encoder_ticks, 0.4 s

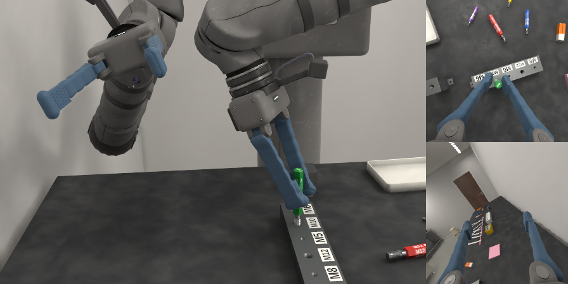R joints 20 21 -13 129 16 -73 -113, 637 -241 271, 100 0 -7, -2 -94 -34, 124. L joints 96 -1 -108 83 -131 115 114, 517 -9 75, 14 38 -91, 94 -35 0, 22. Camera 1231 -57 421, -93 -9 -35, -8 100 -4
2277,2291,1899,3520,2232,1219,761,124,3143,2041,818,2994,561,3360,3347,22

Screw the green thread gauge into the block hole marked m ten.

2277,2291,1899,3520,2233,1220,761,124,3143,2040,818,2993,561,3361,3349,0
